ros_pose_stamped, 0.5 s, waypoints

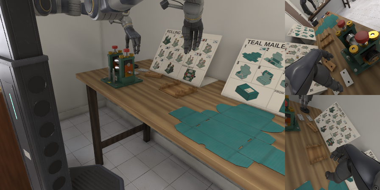R 375 -374 247, 0 0 -100, 94 35 0, 44, tips 15 17 124, 22 76 126, 4 76 126, -13 76 121, -27 78 109. L 562 74 156, 0 0 -100, 31 95 0, 90, tips 15 6 125, 23 -100 126, 6 -99 126, -10 -40 66, -21 -39 60. Base. Camera -405 -717 411, 74 54 -41, 59 -81 0
right_pose: {position: {x: 0.3748, y: -0.3738, z: 0.2474}, orientation: {x: 0.571, y: 0.821, z: 0.000, w: 0.001}}
right_gripper: {position: 0.0436}
right_thumb: {thumb_x: 0.0150, thumb_y: 0.0175, thumb_z: 0.1242}
right_index: {index_x: 0.0215, index_y: 0.0760, index_z: 0.1257}
right_middle: {middle_x: 0.0041, middle_y: 0.0761, middle_z: 0.1257}
right_ring: {ring_x: -0.0127, ring_y: 0.0763, ring_z: 0.1212}
right_little: {little_x: -0.0274, little_y: 0.0783, little_z: 0.1090}
left_pose: {position: {x: 0.5622, y: 0.0740, z: 0.1559}, orientation: {x: -0.155, y: -0.988, z: -0.001, w: 0.002}}
left_gripper: {position: 0.0902}
left_thumb: {thumb_x: 0.0148, thumb_y: 0.0061, thumb_z: 0.1247}
left_index: {index_x: 0.0235, index_y: -0.0995, index_z: 0.1259}
left_middle: {middle_x: 0.0062, middle_y: -0.0988, middle_z: 0.1256}
left_ring: {ring_x: -0.0099, ring_y: -0.0400, ring_z: 0.0660}
left_little: {little_x: -0.0211, little_y: -0.0387, little_z: 0.0600}
base: {forward: 0.0000, left: 0.0000, turn_left: 0.000}

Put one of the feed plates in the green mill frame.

right_pose: {position: {x: 0.3750, y: -0.3740, z: 0.2468}, orientation: {x: 0.570, y: 0.821, z: 0.000, w: 0.001}}
right_thumb: {thumb_x: 0.0152, thumb_y: 0.0173, thumb_z: 0.1242}
right_index: {index_x: 0.0215, index_y: 0.0767, index_z: 0.1256}
right_middle: {middle_x: 0.0042, middle_y: 0.0762, middle_z: 0.1257}
right_little: {little_x: -0.0274, little_y: 0.0784, little_z: 0.1090}
left_pose: {position: {x: 0.5729, y: 0.0717, z: 0.0470}, orientation: {x: -0.123, y: -0.992, z: 0.001, w: 0.001}}
left_gripper: {position: 0.0899}
left_thumb: {thumb_x: 0.0149, thumb_y: 0.0060, thumb_z: 0.1248}
left_index: {index_x: 0.0234, index_y: -0.0994, index_z: 0.1259}
left_middle: {middle_x: 0.0061, middle_y: -0.0990, middle_z: 0.1256}
left_ring: {ring_x: -0.0100, ring_y: -0.0400, ring_z: 0.0658}
left_little: {little_x: -0.0208, little_y: -0.0386, little_z: 0.0601}
base: {forward: 0.0001, left: -0.0001, turn_left: -0.001}
